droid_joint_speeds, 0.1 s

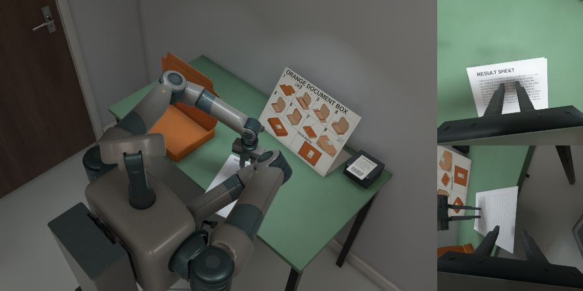R joints 86 -16 -132 133 32 -103 57, 386 83 829, 68 17 -71, -69 -17 -70, 60. L joints 90 26 -114 91 89 -66 -96, 632 138 814, 0 -1 -100, 33 -94 1, 30. Torso joints 708. Base. Camera -255 -590 2223, 47 48 -74, 72 -69 1

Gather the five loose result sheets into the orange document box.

[-0.10, 0.31, 0.13, -0.18, -0.24, 0.18, -0.43, 0.53, -0.01, -0.01, 0.00, 0.00, -0.01, 0.00, 0.01, 0.76, 0.003, 0.000, 0.000, 0.00]
